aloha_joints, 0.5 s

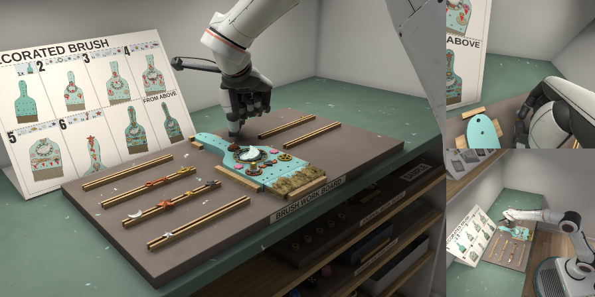R joints 38 32 85 -52 44 56, 592 -508 830, 1 -4 -100, 22 -97 4, 0, tips 24 53 155, 26 80 157, 9 63 95, -14 59 85, -31 58 77. Torso joints 369. Base. Camera 183 320 1205, 44 -80 -41, -89 -46 -4
[0.660, 0.563, 1.480, -0.916, 0.770, 0.970, 0.00, 0.024, 0.053, 0.155, 0.026, 0.080, 0.157, 0.009, 0.063, 0.095, -0.014, 0.059, 0.085, -0.031, 0.058, 0.077, 0.369, 0.000, 0.000, 0.000]

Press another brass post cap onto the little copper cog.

[0.610, 0.397, 1.650, -0.946, 0.802, 1.017, 0.00, 0.025, 0.058, 0.153, 0.027, 0.075, 0.155, 0.009, 0.063, 0.089, -0.015, 0.061, 0.080, -0.031, 0.059, 0.072, 0.369, 0.000, 0.000, 0.000]
